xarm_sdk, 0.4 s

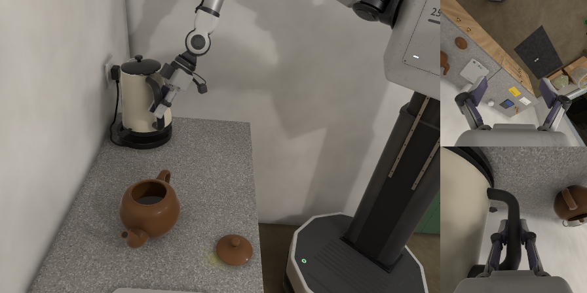R 613 -538 961, 62 -5 -78, 20 97 10, 22. L 681 246 1266, 0 0 -100, 0 100 0, 96. Camera 1092 173 1477, -58 -55 -60, -72 69 7
right.set_servo_cartesian([613.1, -537.8, 961.3, 172.6, 38.1, 163.6])
right.set_gripper_position(195)
left.set_servo_cartesian([680.8, 246.0, 1266.5, 180.0, -0.2, 180.0])
left.set_gripper_position(850)

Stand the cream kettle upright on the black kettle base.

right.set_servo_cartesian([614.0, -540.6, 959.6, 176.4, 38.3, 166.1])
right.set_gripper_position(4)
left.set_servo_cartesian([680.4, 246.6, 1266.6, 180.0, -0.1, 180.0])
